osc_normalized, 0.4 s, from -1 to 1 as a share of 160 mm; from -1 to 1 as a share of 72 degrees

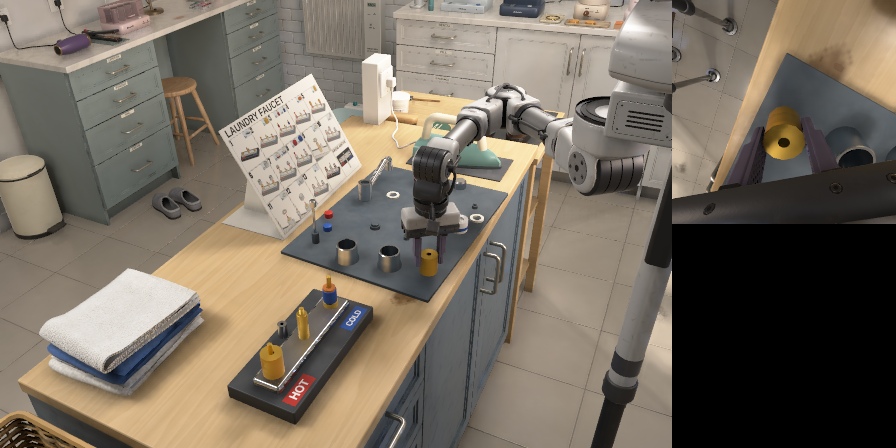R 530 117 61, 0 0 -100, 76 65 0, 37. Base. Camera 106 1108 838, 46 -70 -54, -85 -52 -5

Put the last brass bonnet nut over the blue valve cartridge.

[0.201, 0.366, 0.396, -0.003, 0.004, 0.179, 0.50, 0.000, 0.000, 0.000]
